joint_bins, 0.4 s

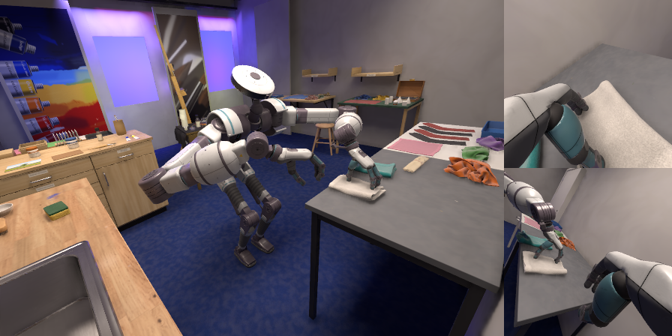R joints 91 68 -40 123 89 -50 -2, 688 -199 986, 26 29 -92, 59 71 39, 40, tips 21 28 153, 30 88 154, 6 88 154. L joints 118 55 -85 122 51 -76 70, 725 171 832, 0 -1 -100, -100 0 0, 100, tips 23 2 153, 30 -119 154, 6 -119 154. Torso joints 280. Base. Camera 1176 -866 1407, -72 57 -41, 65 76 -8

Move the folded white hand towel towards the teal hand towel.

128 128 128 128 128 128 128 85 128 128 128 128 128 128 128 128 128 125 143 131 135 130 133 121 213 127 128 128 128 129 128 128 129 129 128 128 128 128
